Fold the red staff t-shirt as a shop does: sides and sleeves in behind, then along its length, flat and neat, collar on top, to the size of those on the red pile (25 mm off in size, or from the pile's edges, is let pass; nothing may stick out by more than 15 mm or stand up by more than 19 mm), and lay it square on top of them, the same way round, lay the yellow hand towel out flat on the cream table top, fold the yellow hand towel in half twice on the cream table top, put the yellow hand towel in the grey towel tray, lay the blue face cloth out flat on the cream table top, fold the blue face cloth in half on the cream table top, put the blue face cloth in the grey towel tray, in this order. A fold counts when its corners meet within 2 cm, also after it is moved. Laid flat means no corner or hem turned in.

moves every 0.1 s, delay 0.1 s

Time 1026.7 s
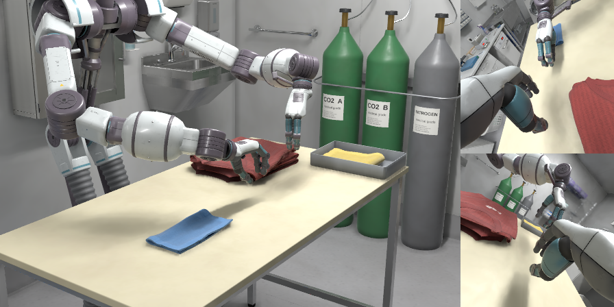C517 R522668748534588533563453562031t521532653i530583654m506584655e381615726 L557651788500599514511486598072t521488654i530396655m505396655e520610908

R497501497 L494503501505484500500e502498502
R498500497 L494503501506485500500
R498500498 L494504501506485500500
R498500498 L494504500506485501500
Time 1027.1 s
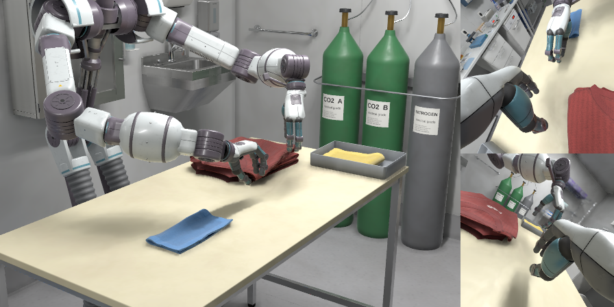C517 R520669747533588533563453562031t521532653i530583654m506584655e380615726 L554652789496598521487478597072t521489653i530396655m505396655e521609909

L493504500506485502500
L492504499507485502500
L492505500508486503500
L492506500508486504500
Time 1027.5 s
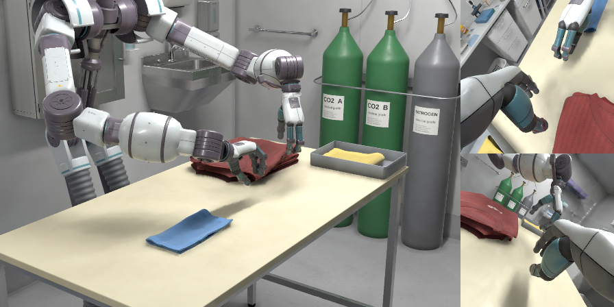C517 R520669746534588533563453562031t521532653i530583654m506584655e379615726 L550654789488595529466469589072t521489654i530396655m505396655e520609905

L492507500507486505500
L491507499507486505500
L491507499508486505500
L491507499508487506500
